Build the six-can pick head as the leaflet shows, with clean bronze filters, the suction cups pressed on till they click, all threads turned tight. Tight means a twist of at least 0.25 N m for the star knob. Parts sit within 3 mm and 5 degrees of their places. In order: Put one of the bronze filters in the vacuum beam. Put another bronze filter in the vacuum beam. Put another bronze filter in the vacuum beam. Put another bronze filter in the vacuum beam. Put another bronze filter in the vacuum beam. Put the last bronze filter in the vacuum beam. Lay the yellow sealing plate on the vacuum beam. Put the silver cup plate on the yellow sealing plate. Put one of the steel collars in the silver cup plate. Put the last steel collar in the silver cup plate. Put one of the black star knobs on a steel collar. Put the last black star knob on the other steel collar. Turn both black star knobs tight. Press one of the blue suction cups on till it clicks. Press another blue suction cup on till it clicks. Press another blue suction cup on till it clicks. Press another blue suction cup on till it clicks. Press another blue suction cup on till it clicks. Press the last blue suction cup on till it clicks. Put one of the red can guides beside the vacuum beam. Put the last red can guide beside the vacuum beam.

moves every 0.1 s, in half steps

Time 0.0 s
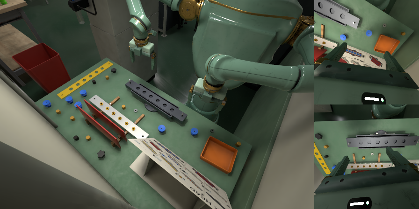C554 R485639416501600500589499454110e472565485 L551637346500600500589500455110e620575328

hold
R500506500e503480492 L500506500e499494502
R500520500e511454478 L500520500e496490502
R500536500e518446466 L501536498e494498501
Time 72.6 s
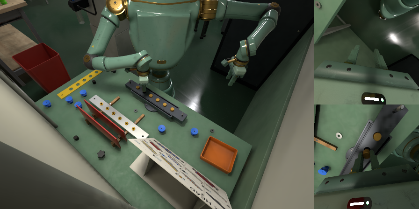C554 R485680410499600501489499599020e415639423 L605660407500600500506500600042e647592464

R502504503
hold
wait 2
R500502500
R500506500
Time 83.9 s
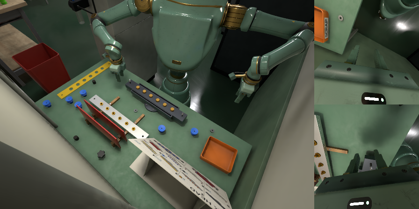C554 R446680431500600500524500597042e413622496 L608660376500600500539500592042e667592416

R482502506500490500535
R459506515500480500500
R431510524500468500500
R411512530500456500500
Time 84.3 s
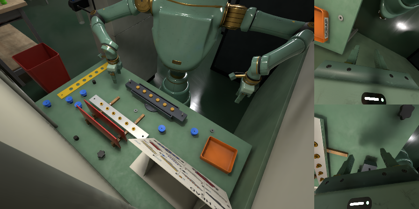C554 R438681434501600500511500599077e412618501 L608660376500600500539500592042e667592416

R400514534500450500500
R396514536502448501500
R391514538500446503500
R393514536499446502500
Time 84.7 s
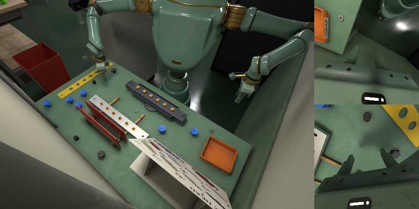C554 R420684440501600500479500598077e410607510 L608660376500600500539500592042e667592416

R393516536500446500500
R393518536502446501500
R396518536500446503500
R400518534499450502500
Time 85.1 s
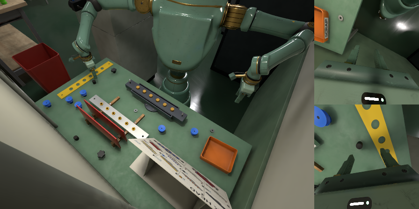C554 R394688449501600500439500580077e410603513 L608660376500600500539500592042e667592416

R415518528500458500500
R437520523502466501500
R464524512500480503500
R488526505500492503500
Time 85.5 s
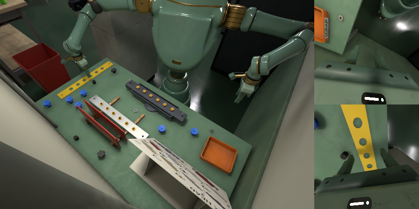C554 R380693453500600500422500563077e410606512 L608660376500600500539500592042e667592416

R499518502
hold
hold
hold
R502502501
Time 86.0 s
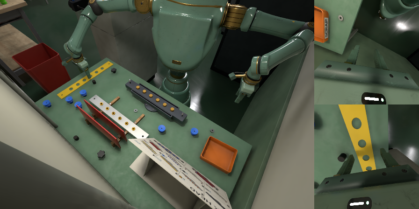C554 R380695453500600500422500562077e410608511 L608660376500600500539500592042e667592416

R500506500
R501510498
R501510498
R503512500
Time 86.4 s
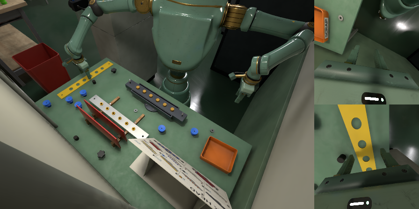C554 R380697453500600500422500562077e410609511 L608660376500600500539500592042e667592416

R503512500
R502510501500502500500
R500510500
R500512500
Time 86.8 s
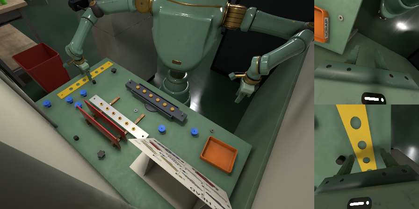C554 R380700453500600500422500563077e411611510 L608660376500600500539500592042e667592416

R501512498
R503510500
R503508500
hold
